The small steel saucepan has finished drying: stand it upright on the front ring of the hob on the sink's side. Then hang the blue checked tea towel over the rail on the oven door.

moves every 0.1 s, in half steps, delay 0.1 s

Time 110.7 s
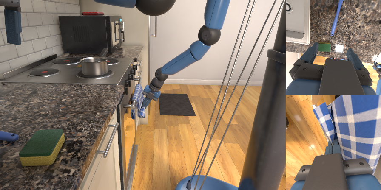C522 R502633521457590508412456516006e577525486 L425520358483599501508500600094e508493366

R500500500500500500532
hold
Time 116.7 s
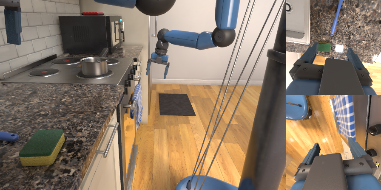C522 R521588532483598502403483517094e590526477 L425520358483599501508500600094e508493366

done
